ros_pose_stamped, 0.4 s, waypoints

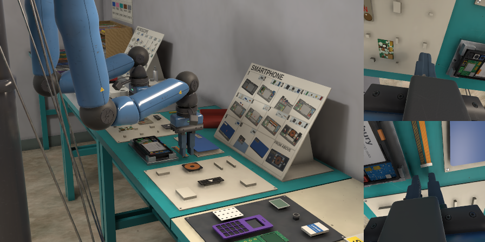R 429 -107 26, 0 0 -100, 100 -1 0, 17. L 370 168 68, 0 0 -100, -1 -100 0, 0. Base. Camera -170 -1396 585, 39 87 -31, 91 -41 0
right_pose: {position: {x: 0.4292, y: -0.1071, z: 0.0263}, orientation: {x: 0.709, y: 0.705, z: 0.000, w: 0.001}}
right_gripper: {position: 0.0167}
left_pose: {position: {x: 0.3699, y: 0.1684, z: 0.0676}, orientation: {x: 1.000, y: -0.003, z: -0.001, w: 0.000}}
left_gripper: {position: 0.0000}
base: {forward: 0.0000, left: 0.0000, turn_left: 0.000}

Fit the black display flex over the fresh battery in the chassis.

right_pose: {position: {x: 0.4307, y: -0.1056, z: 0.0096}, orientation: {x: 0.718, y: 0.697, z: -0.001, w: -0.001}}
left_pose: {position: {x: 0.3700, y: 0.1683, z: 0.0676}, orientation: {x: 1.000, y: -0.003, z: 0.000, w: 0.001}}
left_gripper: {position: 0.0003}
base: {forward: 0.0002, left: 0.0000, turn_left: 0.000}
